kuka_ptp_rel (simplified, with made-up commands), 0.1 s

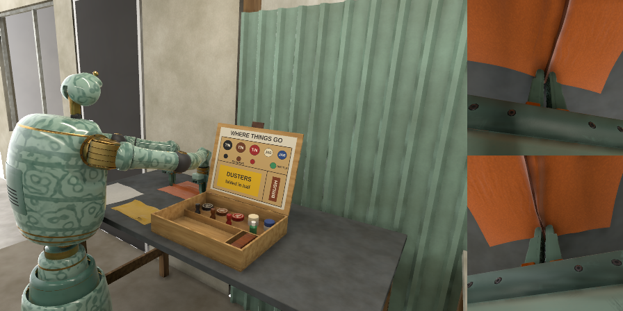R joints 86 14 -81 46 107 -101 -28, 647 -162 14, 0 0 -100, 100 3 0, 4. L joints 88 3 -85 41 108 -99 -19, 637 79 14, 0 0 -100, -100 -4 -1, 6. Torso joints 256. Base. Camera -424 -1270 599, 74 63 -23, 65 -76 4

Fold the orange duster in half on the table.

R: PTP_REL {A1 0.09, A2 0.21, A3 0.00, A4 0.47, A5 0.10, A6 -0.18, A7 0.33}
R: GRIP(6.1)
L: PTP_REL {A1 0.10, A2 0.23, A3 0.01, A4 0.53, A5 0.09, A6 -0.18, A7 0.36}
L: GRIP(7.0)
